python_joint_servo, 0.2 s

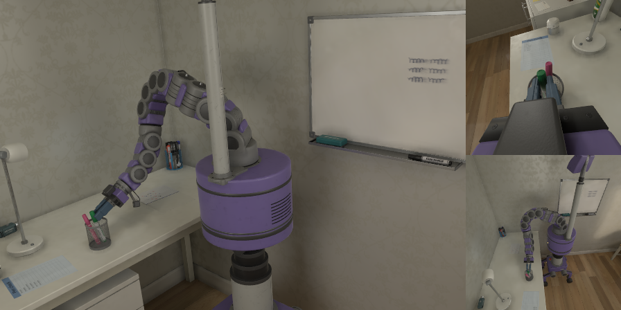R joints -29 21 22 31 -82 -14 -16, 417 370 873, 11 85 -51, 99 -13 -1, 16. Torso joints 140. Base. Camera -977 1111 1582, 64 -69 -33, -75 -66 -7
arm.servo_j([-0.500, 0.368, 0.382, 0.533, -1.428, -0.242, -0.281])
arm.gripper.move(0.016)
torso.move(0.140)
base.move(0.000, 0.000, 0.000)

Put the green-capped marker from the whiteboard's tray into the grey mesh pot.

arm.servo_j([-0.503, 0.369, 0.383, 0.533, -1.426, -0.242, -0.283])
arm.gripper.move(0.010)
